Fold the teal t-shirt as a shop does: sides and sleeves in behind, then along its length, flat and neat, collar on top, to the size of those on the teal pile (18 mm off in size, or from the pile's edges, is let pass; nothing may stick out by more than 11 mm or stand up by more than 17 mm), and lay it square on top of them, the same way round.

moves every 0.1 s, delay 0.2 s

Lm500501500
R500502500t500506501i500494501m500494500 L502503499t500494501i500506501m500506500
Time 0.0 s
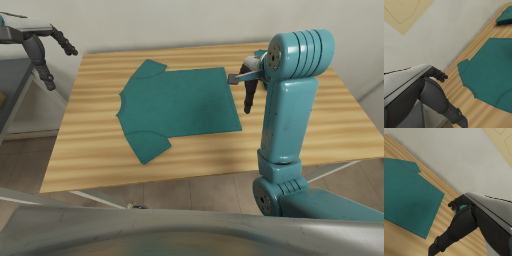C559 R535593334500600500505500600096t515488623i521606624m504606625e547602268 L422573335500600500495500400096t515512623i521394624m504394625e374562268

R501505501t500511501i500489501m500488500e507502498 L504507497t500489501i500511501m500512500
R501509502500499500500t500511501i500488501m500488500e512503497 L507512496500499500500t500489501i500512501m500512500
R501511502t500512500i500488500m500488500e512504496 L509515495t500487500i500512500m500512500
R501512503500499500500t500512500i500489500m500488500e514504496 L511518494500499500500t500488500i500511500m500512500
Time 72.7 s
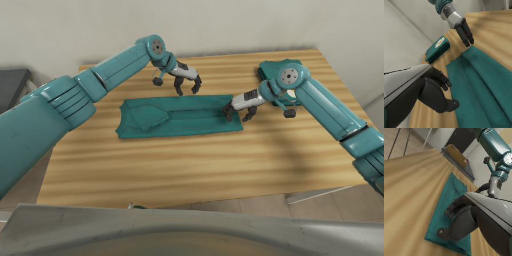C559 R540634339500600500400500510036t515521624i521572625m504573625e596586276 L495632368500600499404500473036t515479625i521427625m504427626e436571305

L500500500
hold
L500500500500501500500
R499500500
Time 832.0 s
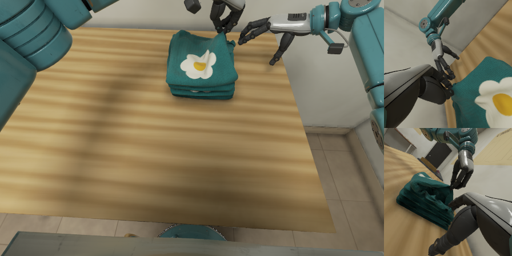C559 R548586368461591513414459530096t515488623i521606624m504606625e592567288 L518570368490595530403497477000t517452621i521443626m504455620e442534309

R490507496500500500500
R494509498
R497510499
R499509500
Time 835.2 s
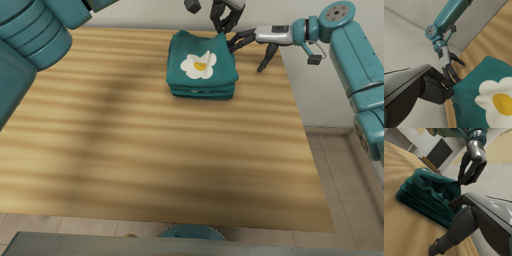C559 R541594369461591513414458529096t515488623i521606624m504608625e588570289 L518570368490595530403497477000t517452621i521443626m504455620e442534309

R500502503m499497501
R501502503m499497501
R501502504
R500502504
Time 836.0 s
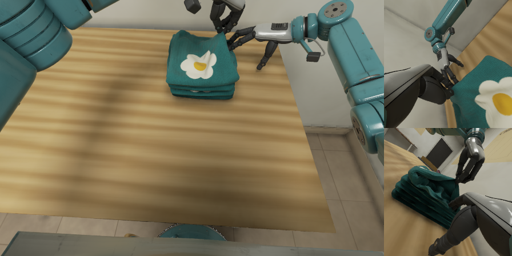C559 R542594372460591513414458529096t515488623i521606624m504607625e585567291 L518570368490595530403497477000t517452621i521443626m504455620e442534309

hold
Ri499500500
Rm498497501
Ri499499500
hold
hold
Ri500501500
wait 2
Ri500499500
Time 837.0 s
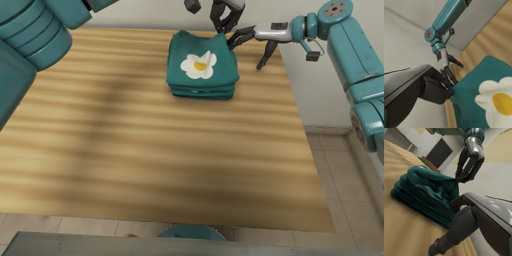C559 R542594372460591513414458529096t515488623i521606624m504607625e585567292 L518570368490595530403497477000t517452621i521443626m504455620e442534309

Rm499496500
hold
hold
R501502501m500497501
hold
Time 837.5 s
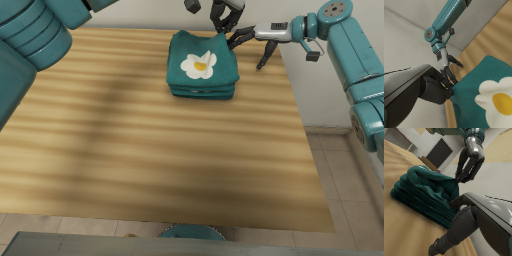C559 R541594372461591513414458529096t515488623i521606624m504606625e585567292 L518570368490595530403497477000t517452621i521443626m504455620e442534309

hold
hold
hold
hold
hold
hold
Rm499496501
hold
hold
hold
hold
hold
hold
hold
hold
Rm498496501
hold
hold
hold
Rm499497501
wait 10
Rm500497501
hold
hold
hold
hold
hold
hold
hold
R501499500
R502496500
R503492500m499497500
R503490500499501499500
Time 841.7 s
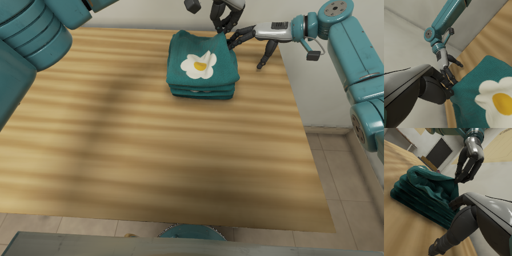C559 R542594372461591513414459529096t515488623i521606624m504606626e585566292 L518570368490595530403497477000t517452621i521443626m504455620e442534309

R504489501498503497500m500501499
R505489501496505496500m500503499
R506488502495506495500
R507489502494506494500
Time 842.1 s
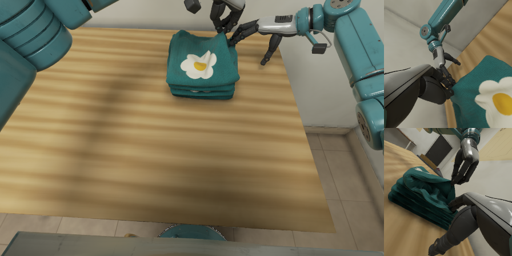C559 R544590372464593512413462533096t515488623i521606624m504604625e586565292 L518570368490595530403497477000t517452621i521443626m504455620e442534309

R508489503494506494500
R509490503494506495500
R510493503495506495500
R510494504495506495500
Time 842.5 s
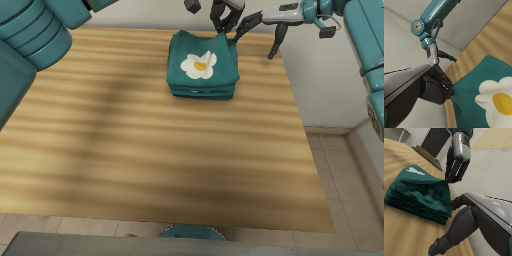C559 R547585373473596507414473544096t515488623i521606624m504606625e588561293 L518570368490595530403497477000t517452621i521443626m504455620e442534309

R510495504495505495500
R509496503496504496500
R507498503497503497500
R506500503498503498500
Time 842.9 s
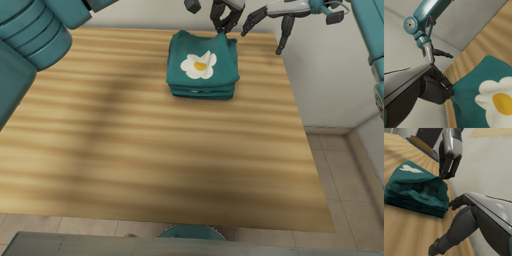C559 R552583374480598501417482552096t515488623i521606624m504606625e588555295 L518570368490595530403497477000t517452621i521443626m504455620e442534309

hold
hold
R500500500500500499500
hold
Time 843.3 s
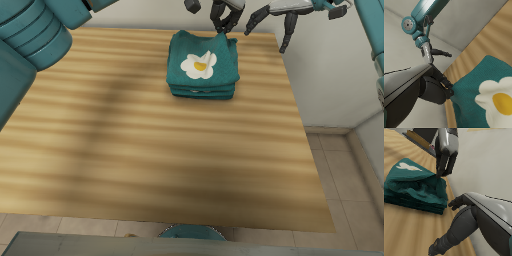C559 R554582375482598500418485555096t515488623i521606624m504606625e587553296 L518570368490595530403497477000t517452621i521443626m504455620e442534309

hold
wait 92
R500500499501499501500
R500501497502498502500
R500502496502498503500
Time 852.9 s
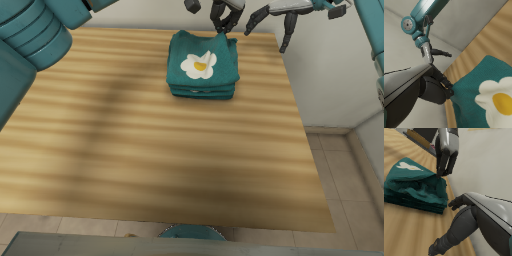C559 R554582375483599500418486555096t515488623i521606624m504606625e587553296 L518570368490595530403497477000t517452621i521443626m504455620e442534309

R499502496502497503500
R498502495503497503500
R498502495504497504500
R497503494504496504500
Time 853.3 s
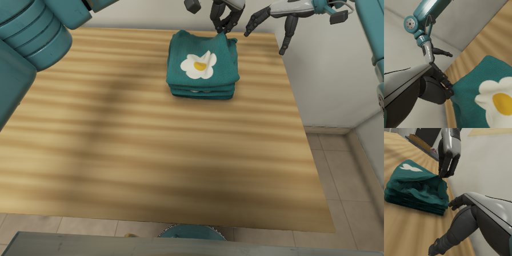C559 R554583374480598502417482553096t515488623i521606624m504606625e589556294 L518570368490595530403497477000t517452621i521443626m504455620e442534309

R496503494504495504500
R495503494504495505500
R494503493504495506500
R494504493505495505500
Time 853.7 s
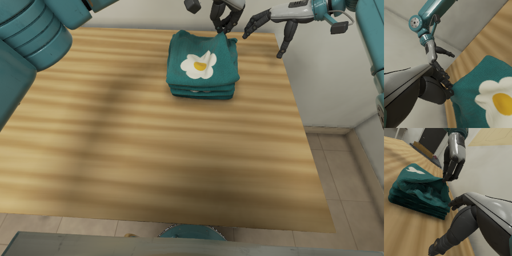C559 R552584372474596506415474546096t515488623i521606624m504606625e591560292 L518570368490595530403497477000t517452621i521443626m504455620e442534309

R493504493505494505500
R492503493505494506500
R491503493505495506500
R490503494504496504500
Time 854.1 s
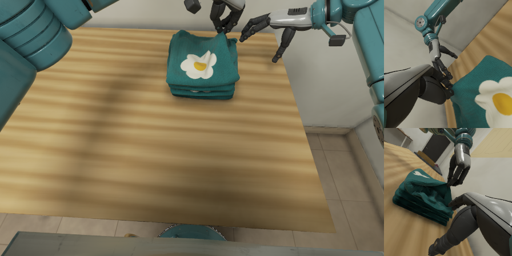C559 R549585369466593511414464537096t515488623i521606624m504606625e592565289 L518570368490595530403497477000t517452621i521443626m504455620e442534309

R489503494502497503500
R485503494
R484503494
R485503495
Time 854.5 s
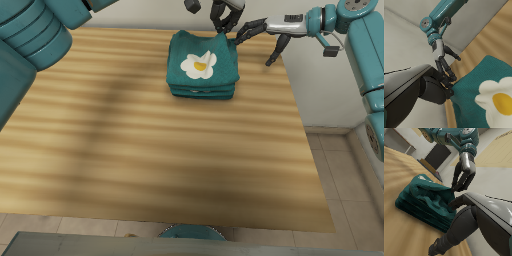C559 R545586366459590514415457529096t515488623i521606624m504606625e592569287 L517570368490595530403497477000t517452621i521443626m504455620e442534309

R488503497
R492505499
R495507500
R498508500
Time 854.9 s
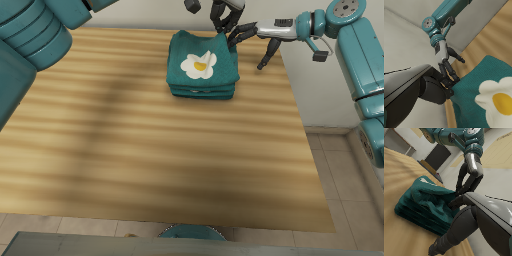C559 R538588364458590514415456529096t515488623i521606624m504606625e591572286 L518570368490595530403497477000t517452621i521443626m504455620e442534309

R499509500
R499509500
R499507500
R500504500
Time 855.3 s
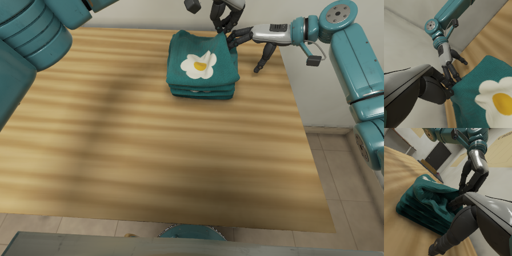C559 R537590364458590513415456529096t515488623i521606624m504606625e590574286 L518570368490595530403497477000t517452621i521443626m504455620e442534309

hold
hold
hold
hold
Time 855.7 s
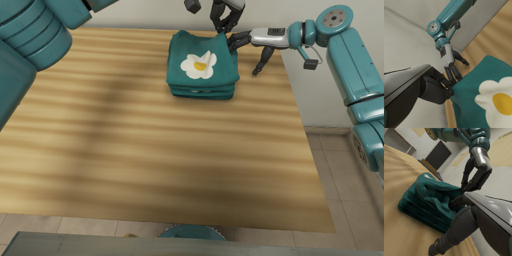C559 R537593364458590513415456529096t515488623i521606624m504606625e589575285 L518570368490595530403497477000t517452621i521443626m504455620e442534309

R500501500
R500502500
R500503500
R500502500
R500502500
hold
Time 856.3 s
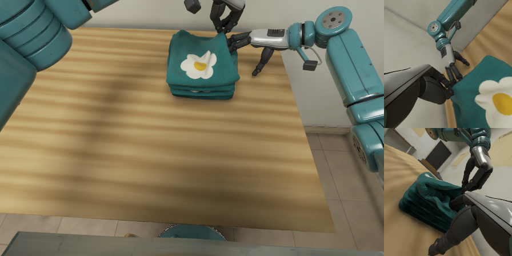C559 R537594364458590513415456529096t515488623i521606624m504606625e589575285 L518570368490595530403497477000t517452621i521443626m504455620e442534309

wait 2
R500501501
R500502502
R499501503
R499501503
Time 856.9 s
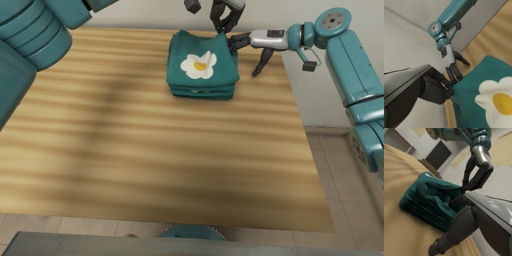C559 R537594364458590513415456529096t515488623i521606624m504606625e589575285 L518570368490595530403497477000t517452621i521443626m504455620e442534309

R499501503
R499501503m501500501
R499502503
R500502503
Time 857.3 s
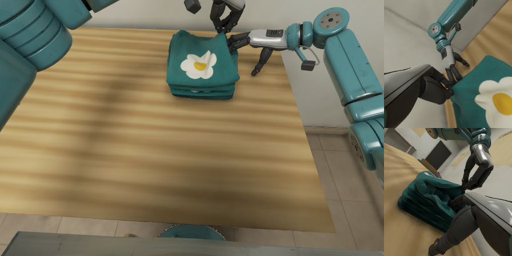C559 R536595365458590513415456529096t515488623i521606624m504606625e588574286 L518570368490595530403497477000t517452621i521443626m504455620e442534309

R500502504
R499502504500500499500
R499501504
R499502504i500499500m499498500
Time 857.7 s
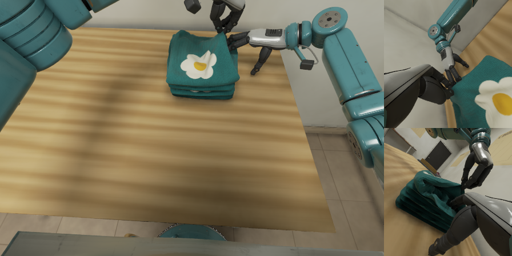C559 R536595367458590514415456529096t515488623i521606624m505607625e587574287 L518570368490595530403497477000t517452621i521443626m504455620e442534309

R499502503i500498500
R500502503i500496501m498498500
R500502504i500495501
R500502504i500493502
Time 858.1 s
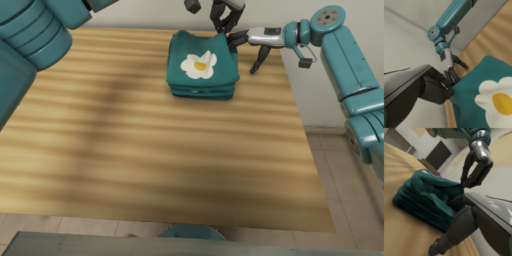C559 R536595368458590514415456528096t515488623i521606624m505607625e586573289 L518570368490595530403497477000t517452621i521443626m504455620e442534309

R500502504i499492503
R500503504i499491503m499499501
R500503504i498490503
R500503504i498490502
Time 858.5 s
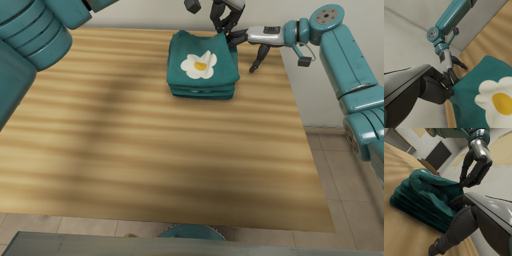C559 R536595369458590514415455528096t515488623i522603624m504606625e584571290 L518570368490595530403497477000t517452621i521443626m504455620e442534309

R500504505i497490502
R500504505
R500504504m501501499
R500503504i497492501
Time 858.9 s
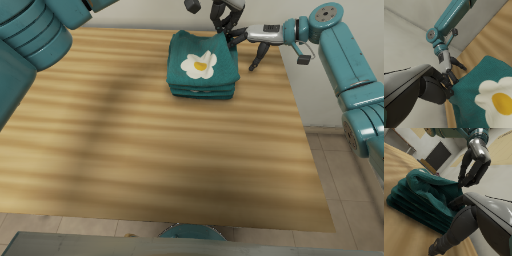C559 R535594371457589514415455528096t515488623i522600626m503605626e583570291 L518570368490595530403497477000t517452621i521443626m504455620e442534309

R500503505
hold
R501504502
Ri498493501
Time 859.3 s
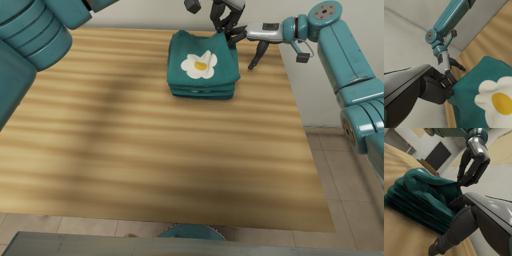C559 R535594372457589514415455528096t515488623i521598626m504606625e582569292 L518570368490595530403497477000t517452621i521443626m504455620e442534309

hold
hold
hold
hold
hold
hold
hold
hold
hold
hold
Ri499493501
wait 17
Ri500493501
hold
hold
Ri499492502
hold
hold
hold
Ri499493501
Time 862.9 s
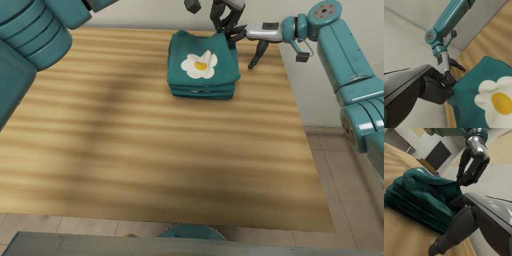C559 R535594372457589514415455528096t515488623i521597626m504606625e582568292 L518570368490595530403497477000t517452621i521443626m504455620e442534309

hold
Ri498494501
hold
hold
hold
hold
hold
Ri499494501
hold
hold
Ri499495501
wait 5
R499503501
R498502501
R497502501
R496503501i499497500
R496503501
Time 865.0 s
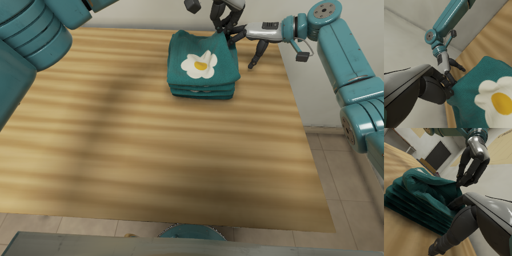C559 R534593372458589514415455528096t515488623i521596627m504606625e582568292 L518570368490595530403497477000t517452621i521443626m504455620e442534309

R496503501i499499500
R496503501
R496502501
R496502500
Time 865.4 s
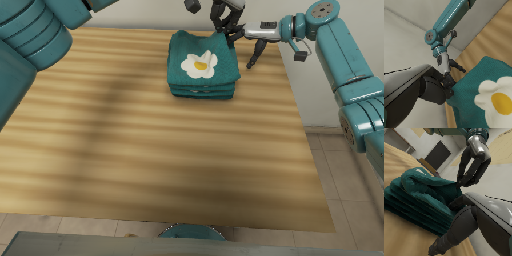C559 R533593372458589514415455528096t515488623i520595626m504606625e581568292 L518570368490595530403497477000t517452621i521443626m504455620e442534309

R496502500
R496503500i501499500
R496502500
R497502500i501500500
